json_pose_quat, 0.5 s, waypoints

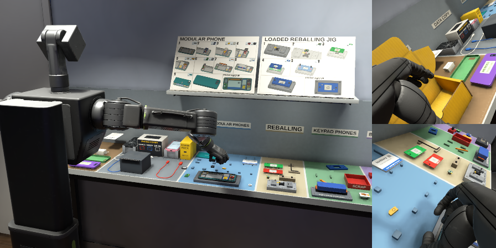R 537 -483 63, 37 6 -93, 8 -100 -3, 17, tips 13 18 91, 14 58 92, 5 36 62, -9 34 55, -18 33 50. L 386 421 171, 15 -30 -94, -81 51 -29, 81, tips 13 10 103, 18 -89 104, 3 -89 105, -11 -90 102, -24 -88 86. Base. Camera -952 -751 667, 93 27 -26, 28 -96 0
{"right": {"position": [0.537, -0.483, 0.063], "rotation": [0.025, -0.981, -0.036, -0.190], "gripper": 0.017, "thumb": [0.013, 0.018, 0.091], "index": [0.014, 0.058, 0.092], "middle": [0.005, 0.036, 0.062], "ring": [-0.009, 0.034, 0.055], "little": [-0.018, 0.033, 0.050]}, "left": {"position": [0.386, 0.421, 0.171], "rotation": [0.007, 0.467, -0.868, 0.170], "gripper": 0.081, "thumb": [0.013, 0.010, 0.103], "index": [0.018, -0.089, 0.104], "middle": [0.003, -0.089, 0.105], "ring": [-0.011, -0.090, 0.102], "little": [-0.024, -0.088, 0.086]}, "base": [0.000, 0.000, 0.000]}

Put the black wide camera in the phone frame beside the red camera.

{"right": {"position": [0.600, -0.441, 0.044], "rotation": [0.013, -0.979, -0.063, -0.192], "gripper": 0.012, "thumb": [0.014, 0.022, 0.091], "index": [0.014, 0.057, 0.091]}}
